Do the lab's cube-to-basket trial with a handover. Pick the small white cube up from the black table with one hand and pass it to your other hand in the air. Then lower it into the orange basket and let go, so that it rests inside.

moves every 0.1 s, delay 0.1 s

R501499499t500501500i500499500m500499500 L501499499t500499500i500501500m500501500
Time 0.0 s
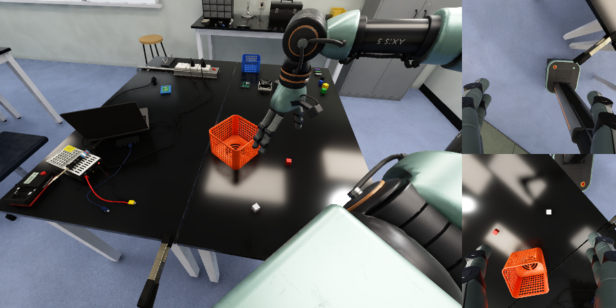C547 R531585350500600500418500442126t500425646i512574647m488574647e604523317 L393585240500600500582500558126t500575645i512426647m488426647e389513162

R501501501500498500500t500509500i500491500m500491500 L496498501501499500500t500491500i500509500m500509500
R501503504500495501500t500512500i500488500m500488500 L489496504503496501500t500488500i500512500m500512500
R500506508500491501500t500511499i500489499m500489499 L478492509506493501500t500489500i500511500m500511500
R499509512500487502500t500508499i500490499m500490499 L467489514508490501500t500492500i500511500m500511500
R499512515500484502500t500506500i500489500m500489500 L458488516509488501500t500494500i500511500m500511500
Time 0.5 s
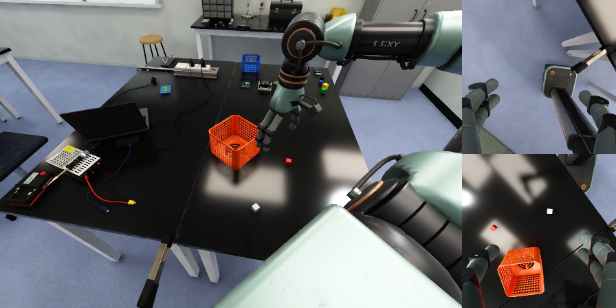C547 R531588354498600500426498432102t500439645i512559647m488559647e603524318 L384582245499600508576496565104t500561646i512441647m488441647e386519161

R500514516500483502500t500506500i500488500m500488500 L454489516510487501500t500494500i500511500m500511500
R502515516501482503500t500506500i500488500m500488500 L453493515511486500500t500494500i500511500m500511500
R502516515501482503500t500507500i500495500m500495500 L454500513512485499500t500493500i500511500m500511500
R502517514501481503500t500508500i500495500m500495500 L459512513511485498500t500492500i500511500m500511500
R503517513502481502500t500509500 L467524513510485497500t500492500i500512500m500512500
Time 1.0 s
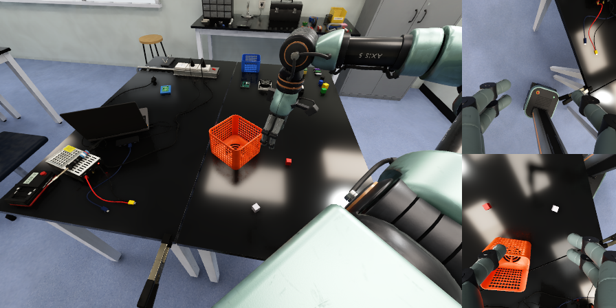C547 R531596361494600499449496414081t500448646i512546647m488546647e603529321 L362580253497597525559482579079t500552646i512456647m488456647e381529161

R503519512502481503500t500499500 L478536515510485496500t500491500i500512500m500512500e485561506
R503519511501482503500t500503500i500494500m500494500 L490544518509485495500t500491500i500505500m500505500e490563506
R503518508501484502500t500503500i500499500m500499500 L499543517507486494500t500491500i500505500m500505500e495559509
R503517505502485502500t500502500i500499500m500499500 L504537514504488494500t500489500
R503517503502486502500t500502500i500502500m500502500 L507533513503490494500t500499499i500503499m500503499
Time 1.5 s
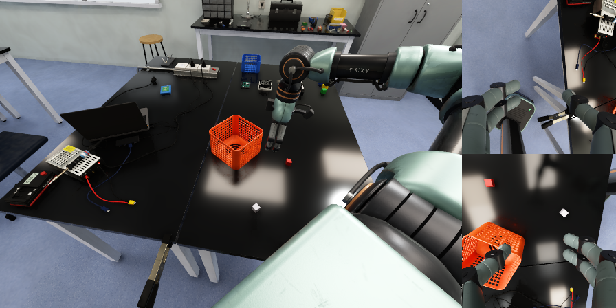C547 R532606367490600498481496402070t500454646i512541647m488541647e603535323 L354601262498593538533465587054t500539646i512468647m488468647e377557164

R502517501502485502500 L509529516503491494500t500498500i500501500m500501500
R502519499502484503500 L509528519502491493500t500497499i500502499m500502499
R500521498502484503500t500501500 L510525523500490492500t500490498i500505499m500505499
R500522498502484503500e500513501 L512524528499490491500t500499500i500501500m500501500
R500522497502484502500e502514499 L513523532499490490500t500496500i500503500m500503500
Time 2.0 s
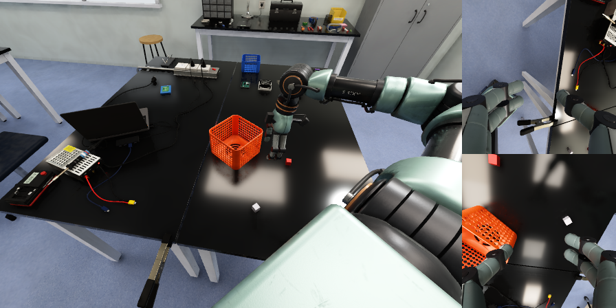C547 R532617368486599498510499400070t500455646i512542647m488542647e605551324 L358616273504591541512459591041t500531645i512472646m488472646e381592179

R499522495502483503500e500524498 L515524535497488488500t500501501i500497501m500497501
R498522494503482503500e501509499 L516522534496488488500
R500523493503481503500e501502499 L517520534495488488500
R499523491503482503500e501521496 L517520530494488488500i500499500m500499500
R496522490503482504500 L518519528493488487500
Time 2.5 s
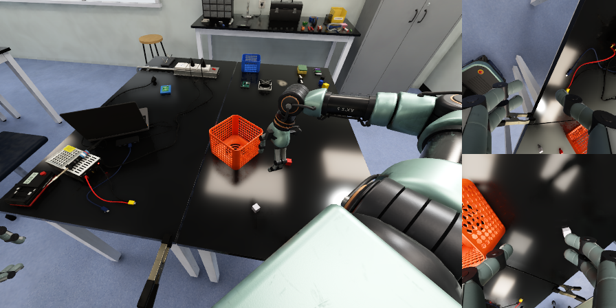C547 R531629366482598496542504409070t500456646i512542647m488542647e605555323 L366629291516592536483466593044t500531646i512470647m488470647e394612208

R495520489504482503500 L517518525492489488500
R494518485504482503500 L517518524492490488500
R493516481504482503500 L517517523491490488500
R492513478504482503500 L517518521491489488500
R491511476504482503500 L516517519491489489500
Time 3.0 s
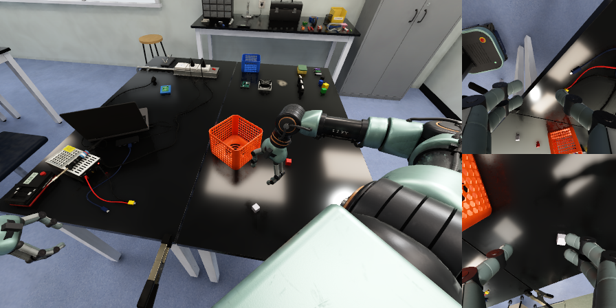C547 R526641358477597496571514431070t500456646i512542647m488542647e606568318 L377640306533591526457490590044t500531646i512470647m488470647e404614232

R492509476504483503500 L514516516491490490500
R492510475504482504500 L513514514492491491500
R492511476504482504500 L510510509494494493500
R492511478504483503500 L506505505496496496500
R493511481504484503500 L502502501
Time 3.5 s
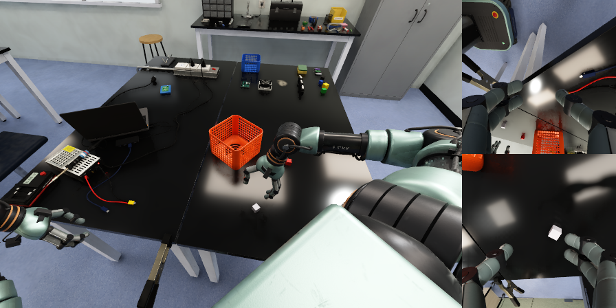C547 R522647347473596495587522456070t500456646i512542647m488542647e607570316 L383647312543588519445509583044t500531646i512470647m488470647e407611240

R495510484504486503500
R497508489503491502500
R498505493502495501500
hold
hold
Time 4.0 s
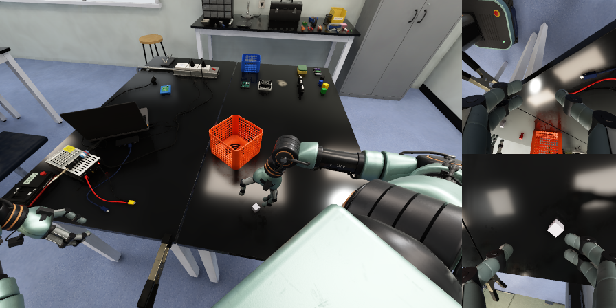C547 R519651341470595495593528474070t500456646i512542647m488542647e607582310 L383647313543588519444509583044t500531646i512470647m488470647e407611241

hold
hold
hold
R501498497 L500498497
hold
R501498498
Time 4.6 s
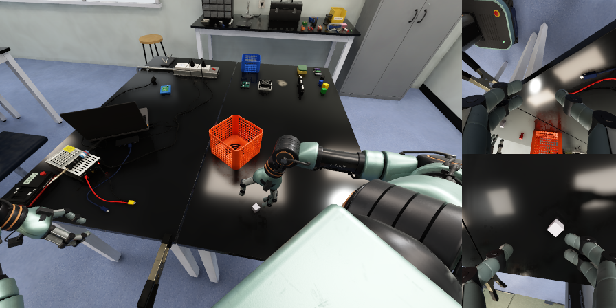C547 R519651341470595495593528474070t500456646i512542647m488542647e607582310 L383647313543589519444509583044t500531646i512470647m488470647e407611240

hold
hold
R502503500498502500500
R503509501496505501500 L500499498
R503516502494508502500
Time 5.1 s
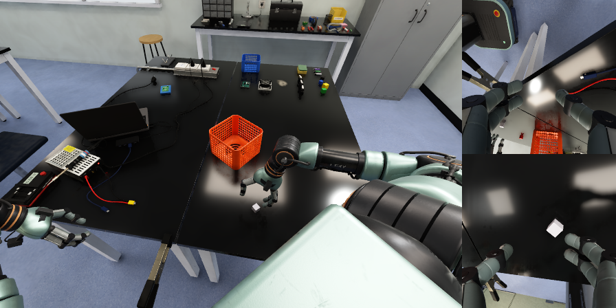C547 R520652341470595494592527472070t500456646i512542647m488542647e607582309 L383647313543588519444509583044t500531646i512470647m488470647e407611240

R504521502494509502500
R503522502494508502500
R501520502496507501500
R496514502
R491509502500500500500
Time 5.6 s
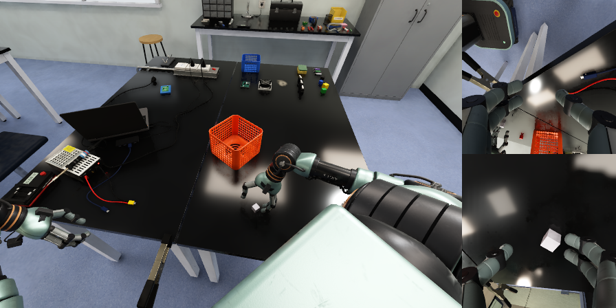C547 R520663343466593489586527456070t500456646i512542647m488542647e604595302 L383647312543589519444509583044t500531646i512470647m488470647e407611240

R485504502500498500500
R480501503500497500500
R475499503500495500500
R470499502500493500500
R465499502500491500500
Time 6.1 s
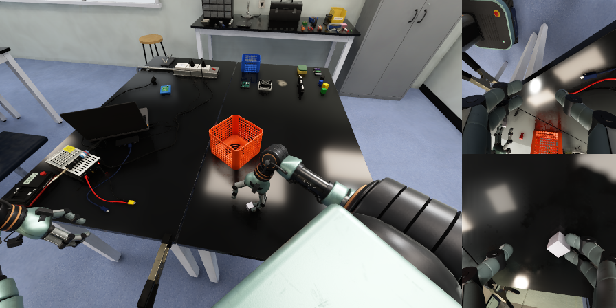C547 R510665345466593486588527462070t500456646i512542647m488542647e589612297 L383647312543589519444509583044t500531646i512470647m488470647e407611240

R461498501501491500500
R456498499501491500500
R454498498501492501500
R452498498501493503500
R453498497501494504500
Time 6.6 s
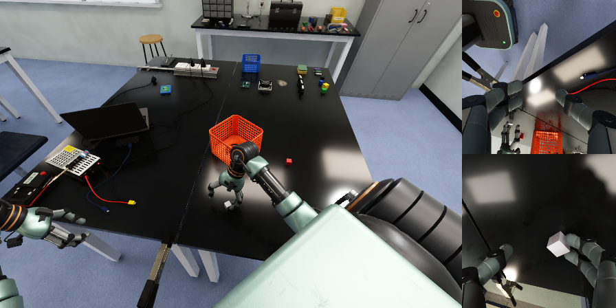C547 R486665346467592481593529477070t500456646i512543647m488542647e552628294 L383647312543588519444509583044t500531646i512470647m488470647e407611240

R452497496501495507500
R453496495501497510500
R454495495500500512500
R454495494499501513500
R453495495497502514500
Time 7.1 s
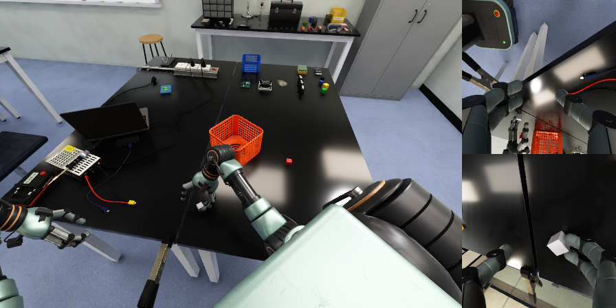C547 R459663344452585480587545482070t500456646i512543647m488542647e533629291 L383647312543588519444509583044t500531646i512470647m488470647e407611240

R454497495496503513500
R454497496495504511500
R454498496494505509500
R456498497494505507500
R459498497494504505500
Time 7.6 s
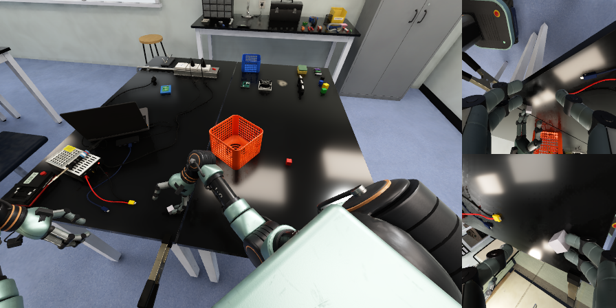C547 R436662342436573476577557472070t500456646i512543647m488543647e522626292 L383647312543588519444509583044t500531646i512470647m488470647e407611240

R463498498494504503500
R469499499494504502500
R477498499495504501500
R486495499497503500500
R499488498498501500500
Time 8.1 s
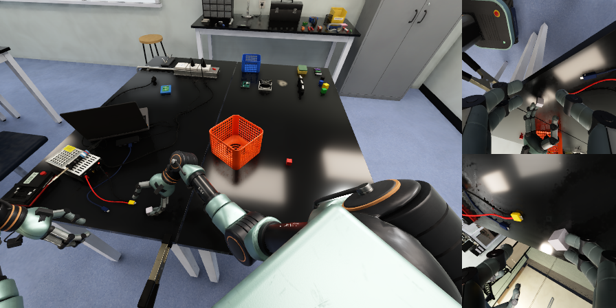C547 R419661342432568473572557460070t500456646i512543647m488543647e510620295 L384647312543588519445509583044t500531646i512470647m488470647e408611240

R510481498499500501500t500504500i500496500m500496500
R519477499501498503500t500512500i500488500m500488500
R523477501502495504500t500512500i500488500m500488500
R524484504503491507500t500502500i500498500m500498500 L502499500
R523492508503488510500t500507498i500494499m500494499 L503499501
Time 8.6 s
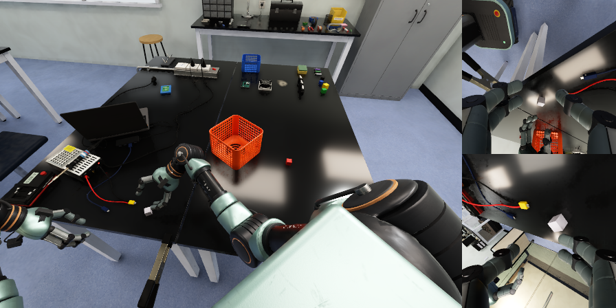C547 R427651342430564470571562467050t500466646i512533647m488533647e516623296 L384647312543588519445509583044t500531646i512470647m488470647e407611240

R524496510504487511500t500503500i500498500m500498500 L508501506
R525495512505487512500t500508499i500494499m500494499 L516504513
R527493513505488514500t500499500i500500501m500500501 L526507521500500499500
R528490514505489515500t500499500 L534508528
R529488515506490515500 L540508531
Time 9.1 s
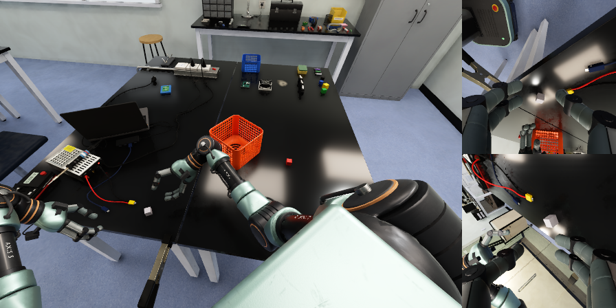C547 R440648348424551459560579488043t500470645i512530647m488530647e529622306 L393650321544588519445510583044t500531646i512470647m488470647e414611246

R528487516507491515500 L542507531
R528485516507492516500i500499500m500499500 L537506526
R527484515507494515500 L529503519
R522486512506495512500 L517501510
R516489509505497510500 L508500504501500500500
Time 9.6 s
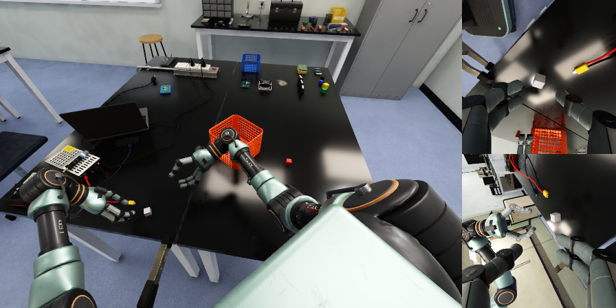C547 R454641356419536454538593506044t500469645i512530647m488530647e540620313 L410653333543588518445510583044t500531646i512470647m488470647e425610253

R509492505503498506500 L502500500
R503496500501499502500
R501498499
hold
hold
hold
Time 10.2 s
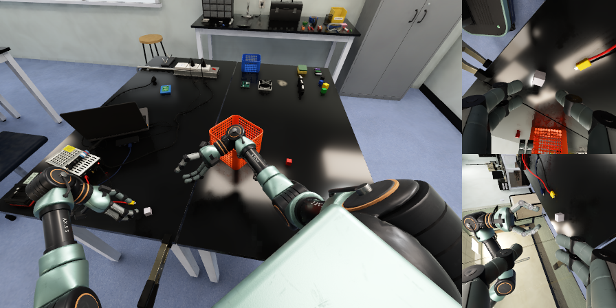C547 R456639358418532453532594509043t500469645i512530647m488530647e542619315 L411653334544588519445510583044t500531646i512470647m488470647e426610254

L501500500500503500500
L502502501500506500500
L504504504501511500500
L505507505500514501500
L507511506500515501500
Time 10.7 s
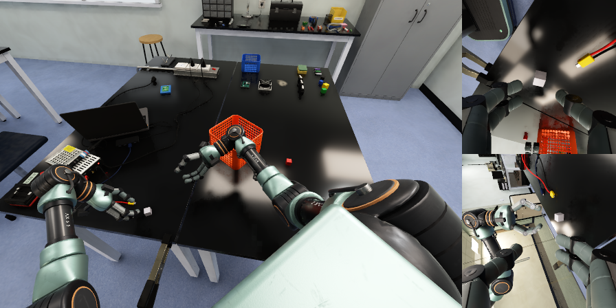C547 R456639358418532453532594509043t500469645i512530647m488530647e542619315 L412656335546588513457509590044t500531646i512470647m488470647e424605258

L509515505500513500500
L511518503501508500500
L512519501501505501500
L510517500
L508514500t500496500i500505500m500505500
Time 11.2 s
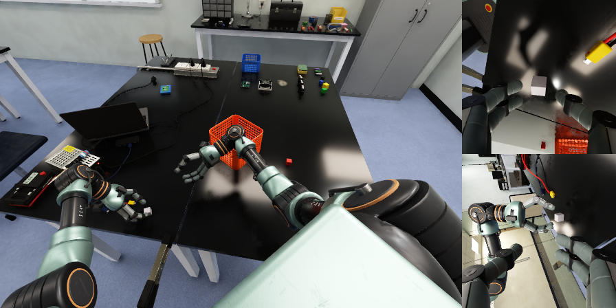C547 R456639358418532453532594509043t500469645i512530647m488530647e542619315 L417665337547588506471509595044t500531646i512470647m488470647e424600262

L506509499t500495500
L504506498t500495500i500505500m500505500
L502502498500500500500t500495500i500505500m500505500
Lt500495500i500505500m500505500
Lt500495500i500505500m500505500
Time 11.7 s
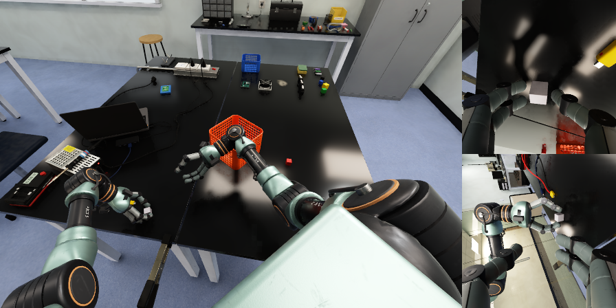C547 R456639358418532453532594509043t500469645i512530647m488530647e542619315 L419669338546588506471509595031t500525646i512476647m488477647e425600263

Lt500495500i500506500m500505500
Lt500495500i500506500m500505500
L500500499t500495500i500506500m500505500
Lt500497500i500507499m500502500
Lt500500499i500507499m500500499
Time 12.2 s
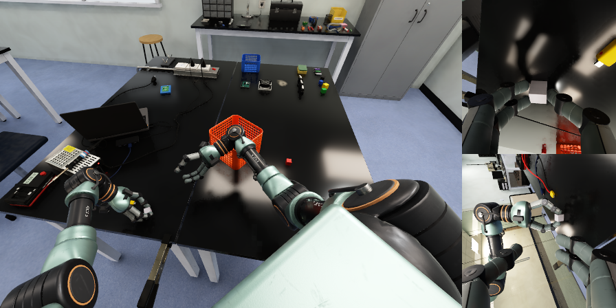C547 R456639358418532453532594509043t500469645i512530647m488530647e542619315 L419668338546588506471509595020t500518646i512480647m488482647e424599264

L500500498i500507499
R497500498500501501500 L499495498t500498499i500502499m500502499
R495502497500503501500 L499489499501500499500t500492498i500504498m500506499
R491504494500505502500 L503480503501499497500t500487496i500506497m500509497
R488505492500506502500 L508473507502499494500t500489497m500508498
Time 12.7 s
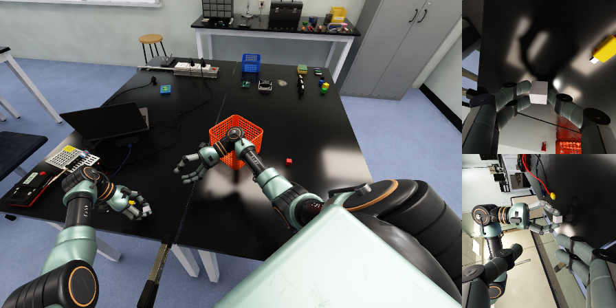C547 R455640357416531456531595508043t500469645i512530647m488530647e542620313 L419666338547588506471509595018t500518645i512482647m488483647e425600263

R486507491500507503500 L516467514504499491500i500507498
R486508492500507503500 L523466519504498488500
R488507493500507502500 L524469518504498488500m500509497
R490504495500505502500 L519475514503498490500
R494503496500503501500 L512483508502499493500
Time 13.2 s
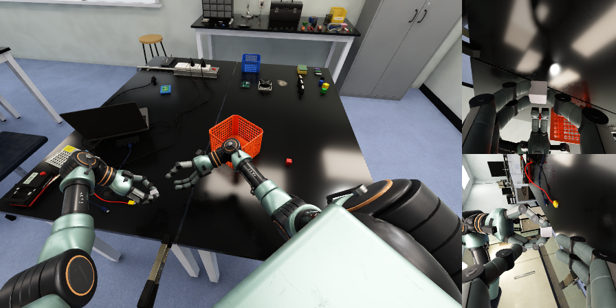C547 R448644354410527466528596504043t500469645i512530647m488530647e541624306 L429650347562578513469509595018t500517646i512482647m488483647e425595266

R497501497500502501500 L506491502
L502496499501500499500
L501498498501500499500
hold
hold
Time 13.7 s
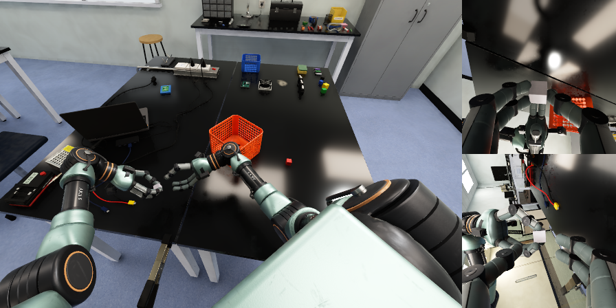C547 R446644354409526468527596503043t500469645i512530647m488530647e541625304 L431646349566574514469509595018t500517646i512482647m488483647e425593268

R495500497
R490502495501500500500
R485504493
R482505492
R482505493
